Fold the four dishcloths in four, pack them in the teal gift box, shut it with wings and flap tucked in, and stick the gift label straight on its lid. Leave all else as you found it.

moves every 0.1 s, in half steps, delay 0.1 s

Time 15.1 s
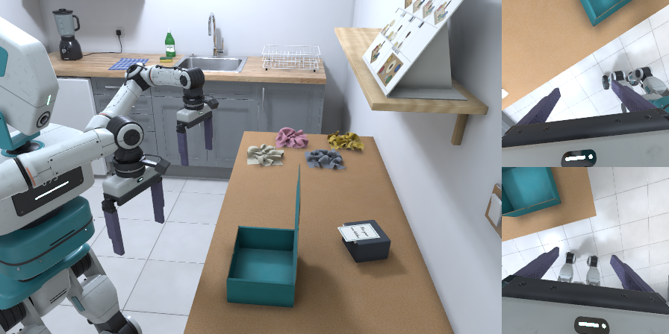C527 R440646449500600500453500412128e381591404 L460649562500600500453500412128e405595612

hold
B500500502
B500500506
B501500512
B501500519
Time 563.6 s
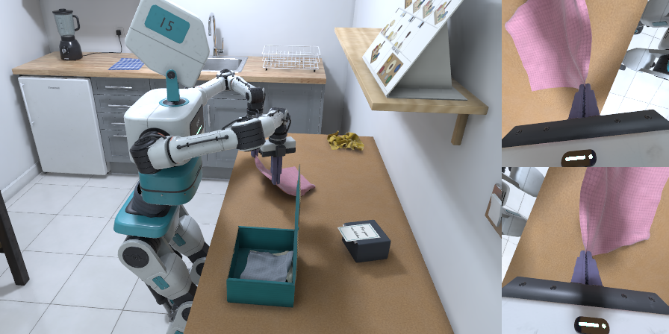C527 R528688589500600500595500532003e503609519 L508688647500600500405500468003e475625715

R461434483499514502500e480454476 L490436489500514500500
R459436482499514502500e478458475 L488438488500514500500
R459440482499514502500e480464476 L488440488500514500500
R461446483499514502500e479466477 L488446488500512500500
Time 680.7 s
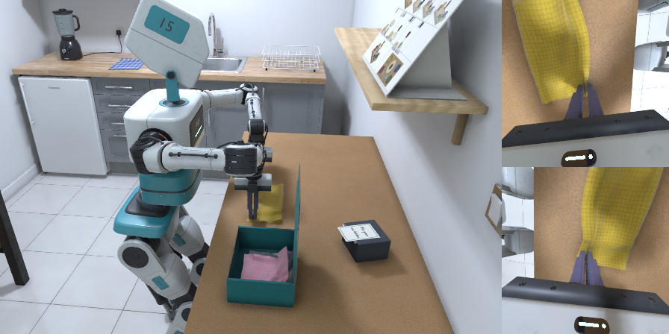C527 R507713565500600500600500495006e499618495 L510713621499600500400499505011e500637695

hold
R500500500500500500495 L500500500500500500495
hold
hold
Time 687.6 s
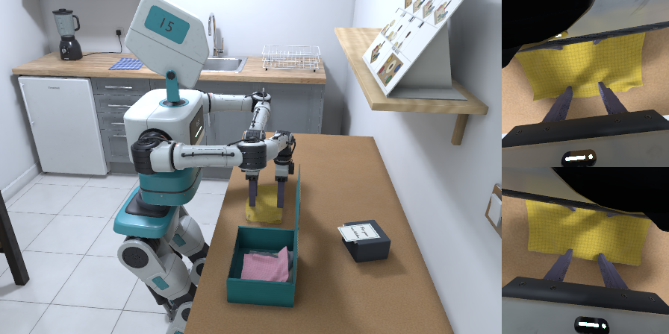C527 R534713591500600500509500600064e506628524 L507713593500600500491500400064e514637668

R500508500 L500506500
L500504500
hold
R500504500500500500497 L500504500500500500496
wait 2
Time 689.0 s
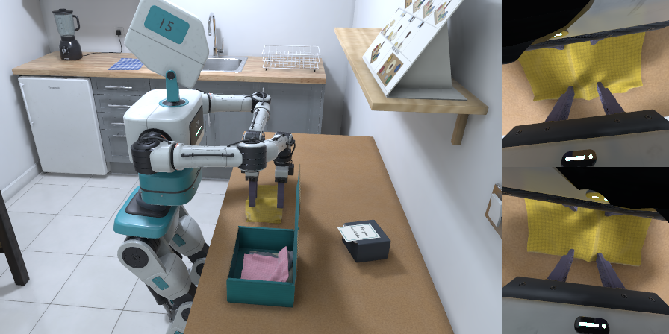C527 R534714592500600500509500600056e506629524 L507714593501600500491500400057e514638668

hold
R500504500499500502497 L500504500500500500496
hold
hold
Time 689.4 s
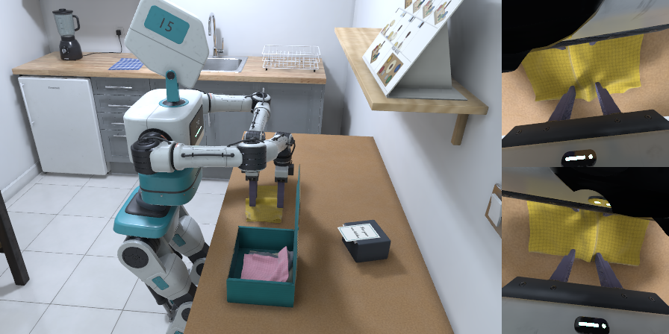C527 R534714592500600500509500600051e506629524 L507714593500600500491500400050e514638668

hold
R500504500500500500496 L500504500500500500496
hold
hold
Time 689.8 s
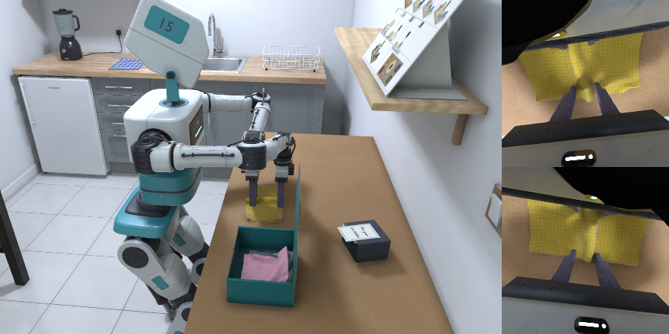C527 R534714592500600500509500600047e506629524 L507714593501600500491500400046e514638668

hold
R499504497500500500496 L499504502499500502496
Le500492500
hold
hold
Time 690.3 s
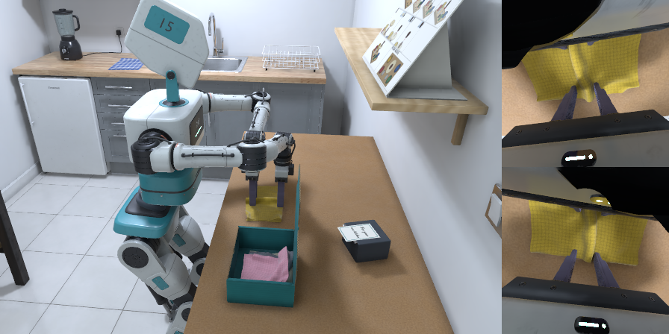C527 R534714592500600500509500600043e506629524 L507714593500600500491500400042e514637668

hold
R500504500500500500497 L500506500500500500497
hold
L500506500500500500497
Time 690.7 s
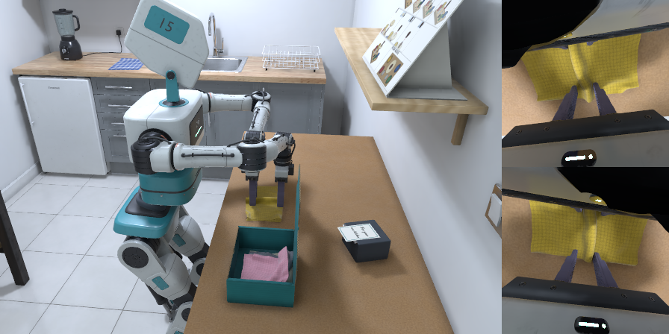C527 R534714592500600500509500600040e506629524 L507714593500600500491500400040e514637668

hold
R500506500499500502496 L500506500500500500497
Re501494503
hold
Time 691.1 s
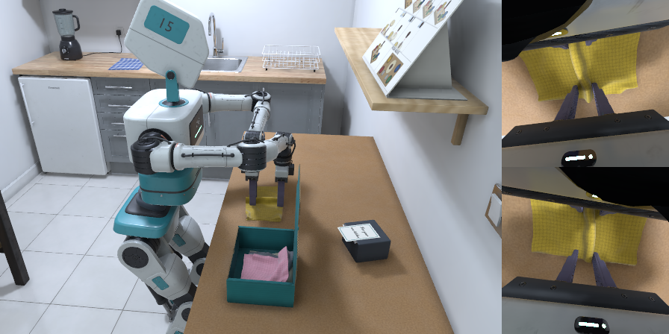C527 R534714592500600500509500600036e506629524 L507714593501600500491500400035e514637667

hold
hold
R499504497500500500496 L500506500499500502497
hold
hold
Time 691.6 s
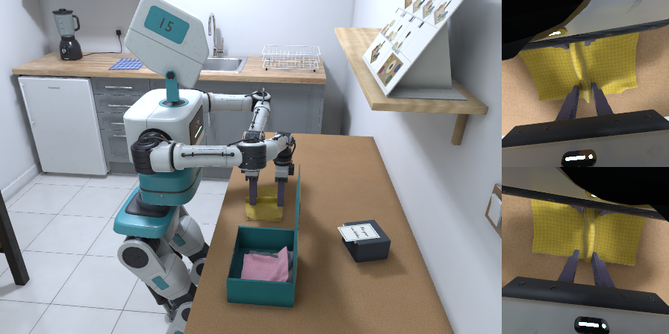C527 R534714592500600500509500600032e506629524 L507714593500600500491500400033e514637668

hold
hold
hold
R500506500500500500496 L499506502500500500497
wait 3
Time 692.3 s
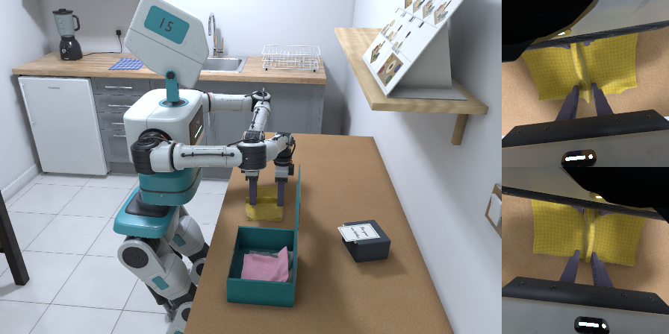C527 R534714592500600500509500600029e506629524 L507714593501600500491500400030e514637668

L500506500501500503497
hold
R500506500500500500496 L500506500500500500497
hold
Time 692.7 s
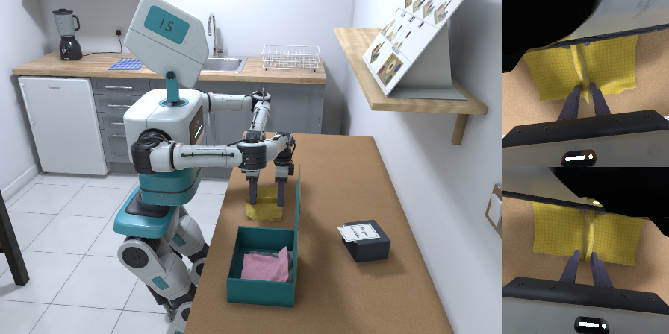C527 R534714592500600500509500600025e506629524 L507714593500600500491500400025e514637667

hold
hold
R500506500500500500496 L500506500500500500497
L500506500500500500496
hold
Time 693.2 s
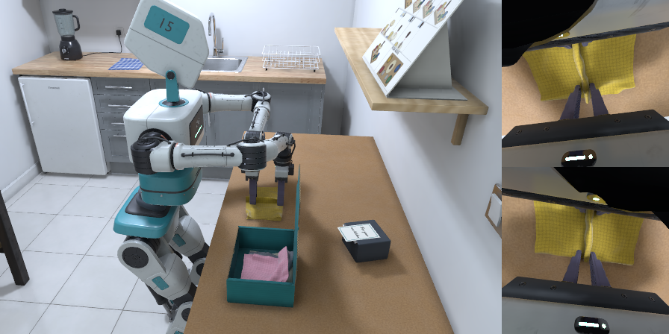C527 R534714592500600500509500600022e506629524 L507714593501600500491500400023e514637667

L499506502
R500506500500500500496
L499506502499500502497
L499506502501500503496
